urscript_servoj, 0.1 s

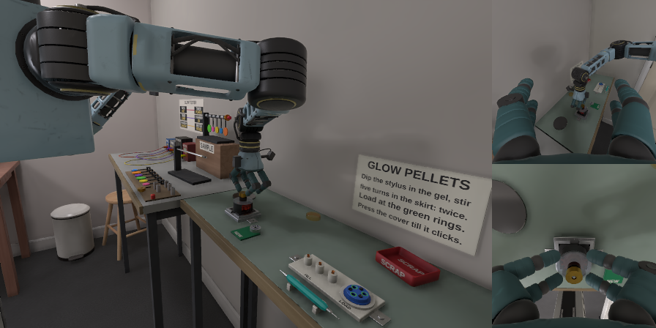R joints 87 43 -104 97 -94 75 -22, 486 -184 58, 0 0 -100, -24 -97 0, 30, tips 19 -24 109, 19 23 109, -19 23 109, -19 -23 109. L joints 26 37 -2 124 -76 67 -122, 443 93 381, 25 -96 -12, -97 -25 -4, 112, tips 19 66 131, 19 -66 131, -19 -66 131, -19 66 131. Torso joints 742. Base. Camera -57 -646 316, 73 64 -22, 66 -75 2
servoj([1.5182, 0.7547, -1.8070, 1.6843, -1.6466, 1.3052, -0.3798]) # right
rq_move(186) # right
set_thumb([0.019, -0.024, 0.109]) # right
set_index([0.019, 0.023, 0.109]) # right
set_middle([-0.019, 0.023, 0.109]) # right
set_ring([-0.019, -0.023, 0.109]) # right
servoj([0.4462, 0.6417, -0.0357, 2.1630, -1.3331, 1.1684, -2.1299]) # left
rq_move(0) # left
set_thumb([0.019, 0.066, 0.131]) # left
set_index([0.019, -0.066, 0.131]) # left
set_middle([-0.019, -0.066, 0.131]) # left
set_ring([-0.019, 0.066, 0.131]) # left
set_torso([0.742])
set_base([0.000, 0.000, 0.0000])

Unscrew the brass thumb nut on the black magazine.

servoj([1.5004, 0.8024, -1.7877, 1.7244, -1.6684, 1.3084, 0.2004]) # right
